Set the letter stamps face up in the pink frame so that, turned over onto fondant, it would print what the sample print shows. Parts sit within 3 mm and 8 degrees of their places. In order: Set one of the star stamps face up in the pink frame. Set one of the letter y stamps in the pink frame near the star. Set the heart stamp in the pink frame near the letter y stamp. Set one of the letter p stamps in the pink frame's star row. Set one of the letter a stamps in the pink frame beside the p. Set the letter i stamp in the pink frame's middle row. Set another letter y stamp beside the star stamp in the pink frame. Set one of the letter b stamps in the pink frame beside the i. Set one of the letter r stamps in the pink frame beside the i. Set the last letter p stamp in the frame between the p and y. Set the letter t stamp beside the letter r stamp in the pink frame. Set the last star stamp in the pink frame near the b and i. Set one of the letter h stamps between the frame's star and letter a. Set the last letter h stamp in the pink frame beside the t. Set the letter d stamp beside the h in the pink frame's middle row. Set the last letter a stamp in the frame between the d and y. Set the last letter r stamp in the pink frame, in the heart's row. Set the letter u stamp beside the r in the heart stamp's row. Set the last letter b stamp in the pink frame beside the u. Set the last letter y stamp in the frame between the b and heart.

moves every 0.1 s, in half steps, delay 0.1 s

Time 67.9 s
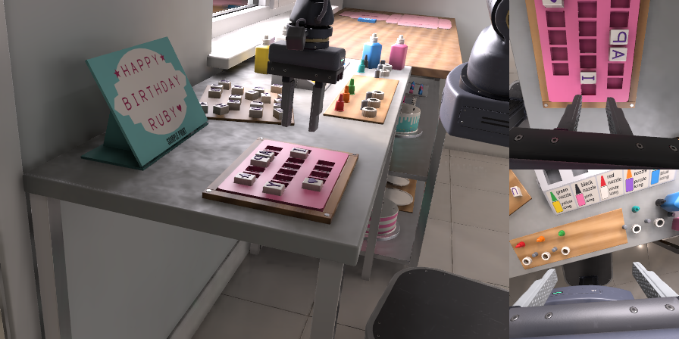C523 R576520584500600500548500588110e650439597 L517571463500600500410500544035e562449469

L502488612500536500500
L501494614500536500500
L501498614500536500500
L502498612502536499500e489506535
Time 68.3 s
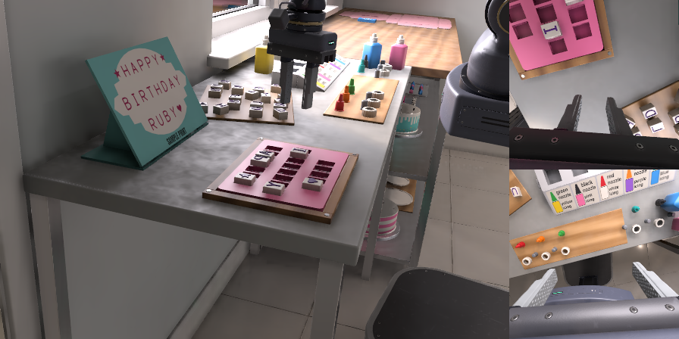C523 R576521585500600500548500588110e650439597 L516570487500600499425500566035e562448478

L502498612502536499500
L500498613501538502500
L501502614501538502500
L502506612500536500500
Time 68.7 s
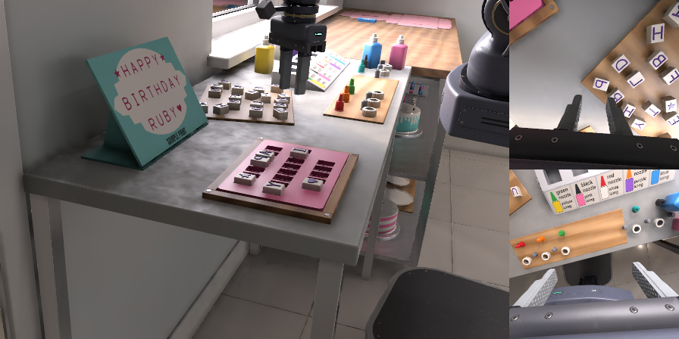C523 R576520585500600500548500588110e650439597 L516570508500600500443500582035e560449485

L503512605500534500500
L501518597502532499500
L501522572502524499500
L501526549501516502500
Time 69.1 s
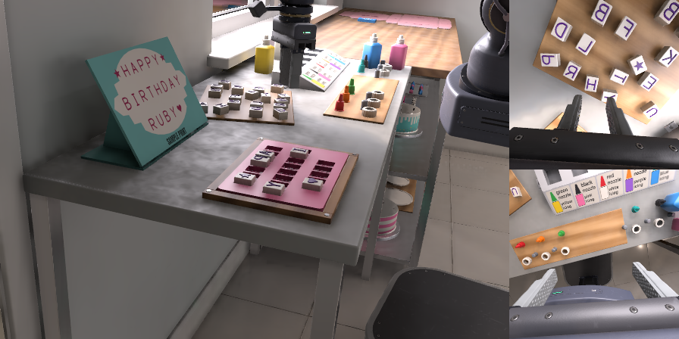C523 R576521585500600500548500588110e650439597 L516574530501600500466501594035e555455499

L501522529501508502500
hold
L500502500
hold
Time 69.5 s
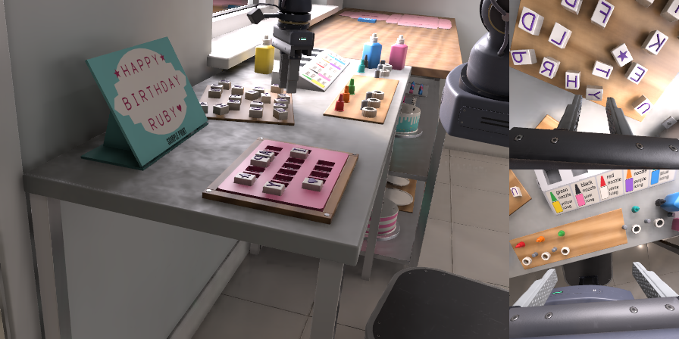C523 R576520585500600500548500588110e650439597 L516577534500600500469500595035e554457502

hold
L502508499
L502518499
L501520497
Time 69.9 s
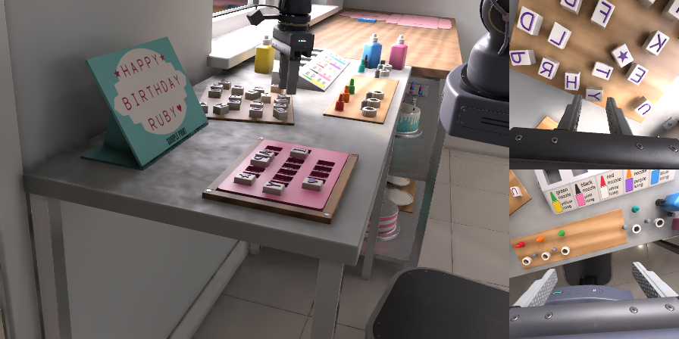C523 R576520585500600500548500588110e650439597 L516579534500600500469500595035e553458503

L501514497
L502508499
L502504499
hold
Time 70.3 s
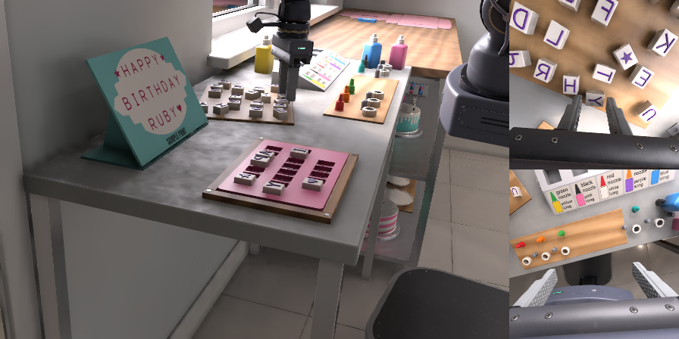C523 R576521585500600500548500588110e650439597 L516581534500600500469500595035e552459503

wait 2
L503500501500500500481
hold
L500498500
hold
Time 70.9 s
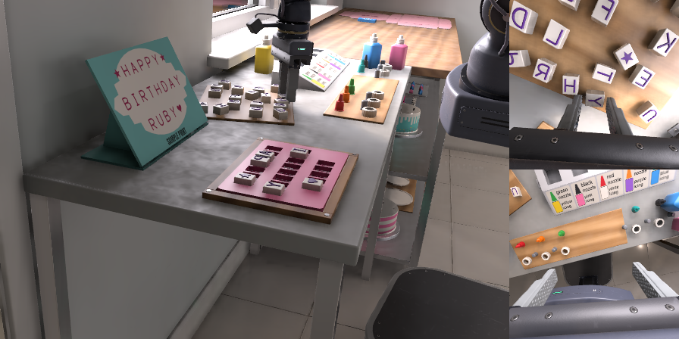C523 R576521585500600500548500588110e650439597 L516581534500600500469500595035e552460504

L502498499
hold
L502494499
L502486499
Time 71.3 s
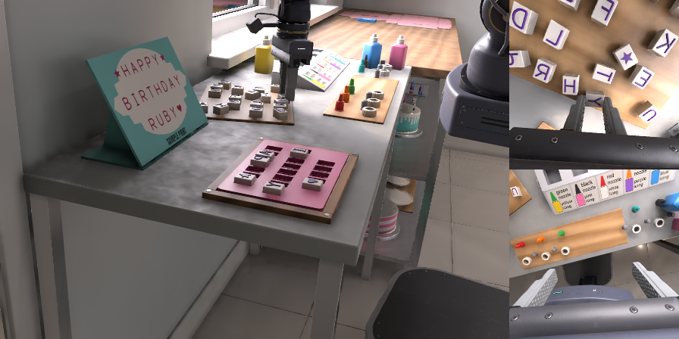C523 R576521585500600500548500588110e650439597 L516581534500600500469500595025e552459503

L502476499
L502468499
L501466493
L498468483500496500500
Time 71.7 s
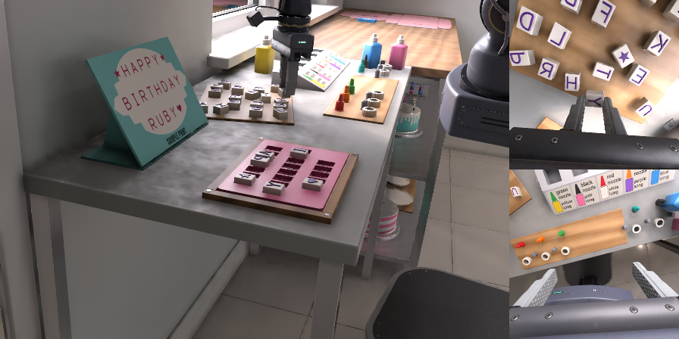C523 R576521585500600500548500588110e650439597 L516576534500600500469500595025e554456501

L494472463500490500500
L490474438500484500500
L487478414500478500500
L484482400500474500500
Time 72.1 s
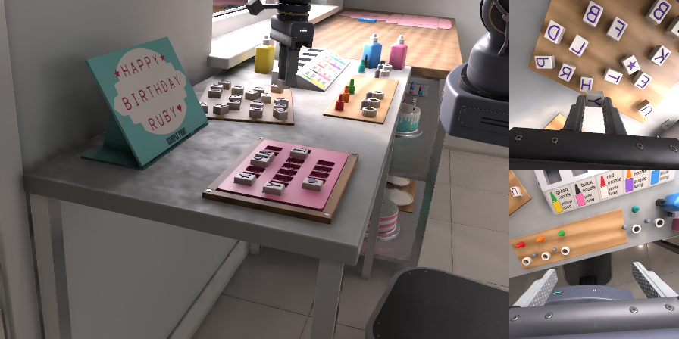C523 R576521585500600500548500588110e650439597 L514570524500600500461500592025e557452493

L482486392500472500500
L483490389500472500500
L482494388500472500500
L482498388500472500500
